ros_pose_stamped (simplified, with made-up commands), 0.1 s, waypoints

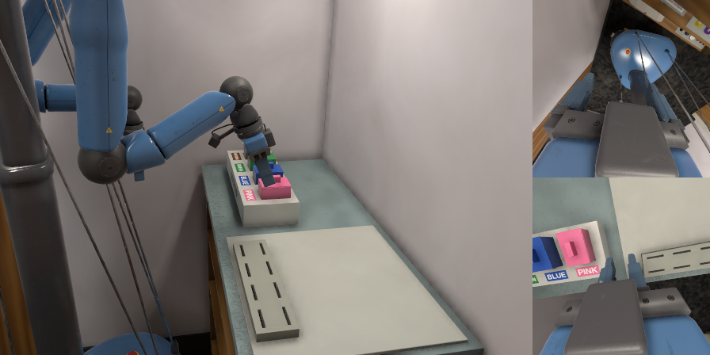R 406 -211 167, 33 -9 -94, -27 -96 0, 26. L 165 210 64, 0 0 -100, 0 -100 0, 94. Base. Camera -62 -1143 617, 41 82 -40, 90 -44 2
right_pose: {position: {x: 0.4055, y: -0.2106, z: 0.1674}, orientation: {x: 0.976, y: -0.131, z: 0.170, w: 0.024}}
right_gripper: {position: 0.0258}
left_pose: {position: {x: 0.1650, y: 0.2095, z: 0.0643}, orientation: {x: 1.000, y: 0.001, z: 0.001, w: 0.000}}
left_gripper: {position: 0.0940}
base: {forward: 0.0000, left: 0.0000, turn_left: 0.000}

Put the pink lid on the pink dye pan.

finished: true
